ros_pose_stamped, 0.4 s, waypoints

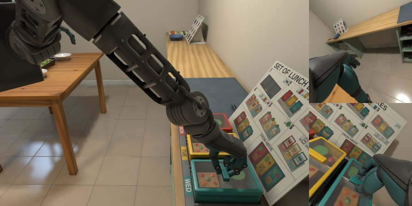R 257 -780 74, 2 -1 -100, 69 -73 2, 11, tips 16 33 124, 24 59 126, 6 59 125, -10 43 56. L 380 382 238, 0 0 -100, -100 0 0, 96, tips 15 12 123, 21 -106 124, 4 -106 125, -13 -107 122. Base. Camera -177 -972 495, 62 65 -44, 71 -70 -3
right_pose: {position: {x: 0.2572, y: -0.7805, z: 0.0740}, orientation: {x: 0.929, y: 0.369, z: 0.009, w: 0.007}}
right_gripper: {position: 0.0110}
right_thumb: {thumb_x: 0.0155, thumb_y: 0.0331, thumb_z: 0.1241}
right_index: {index_x: 0.0237, index_y: 0.0590, index_z: 0.1258}
right_middle: {middle_x: 0.0064, middle_y: 0.0593, middle_z: 0.1245}
right_ring: {ring_x: -0.0100, ring_y: 0.0429, ring_z: 0.0557}
left_pose: {position: {x: 0.3804, y: 0.3821, z: 0.2379}, orientation: {x: 0.707, y: -0.707, z: 0.000, w: 0.000}}
left_gripper: {position: 0.0960}
left_thumb: {thumb_x: 0.0150, thumb_y: 0.0120, thumb_z: 0.1231}
left_index: {index_x: 0.0211, index_y: -0.1057, index_z: 0.1242}
left_middle: {middle_x: 0.0040, middle_y: -0.1062, middle_z: 0.1253}
left_ring: {ring_x: -0.0126, ring_y: -0.1069, ring_z: 0.1215}
base: {forward: 0.0000, left: 0.0000, turn_left: 0.000}

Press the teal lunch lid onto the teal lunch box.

right_pose: {position: {x: 0.2570, y: -0.7815, z: 0.0740}, orientation: {x: 0.929, y: 0.369, z: 0.008, w: 0.008}}
right_gripper: {position: 0.0160}
right_thumb: {thumb_x: 0.0156, thumb_y: 0.0298, thumb_z: 0.1242}
right_index: {index_x: 0.0240, index_y: 0.0624, index_z: 0.1259}
right_middle: {middle_x: 0.0066, middle_y: 0.0627, middle_z: 0.1246}
right_ring: {ring_x: -0.0100, ring_y: 0.0429, ring_z: 0.0556}
left_pose: {position: {x: 0.3803, y: 0.3818, z: 0.2373}, orientation: {x: 0.707, y: -0.707, z: 0.000, w: 0.000}}
base: {forward: 0.0001, left: -0.0002, turn_left: 0.000}
